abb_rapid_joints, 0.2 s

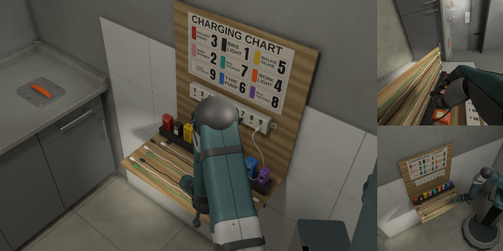R joints 77 48 130 -54 -53, 157 -492 955, -36 -56 -75, 80 -60 6, 1, tips 15 36 124, 16 58 125, 7 45 63. Torso joints 784. Base. Camera 149 328 1989, 4 -74 -67, -100 -5 0
MoveAbsJ [76.8,47.9,130.2,-53.9,-53.1], vmax, fine, tool0;
g_MoveTo 0.7;
Set_thumb [15.0,36.1,124.2];
Set_index [16.5,58.4,125.2];
Set_middle [6.7,45.2,62.7];
Set_torso [784.3];
Set_base [0.0,0.0,0.0];

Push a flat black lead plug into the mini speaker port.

MoveAbsJ [81.7,42.8,128.4,-47.6,-52.5], vmax, fine, tool0;
g_MoveTo 0.0;
Set_thumb [16.0,46.4,120.9];
Set_index [17.5,48.7,122.3];
Set_middle [6.7,45.2,62.6];
Set_base [0.1,0.0,0.0];
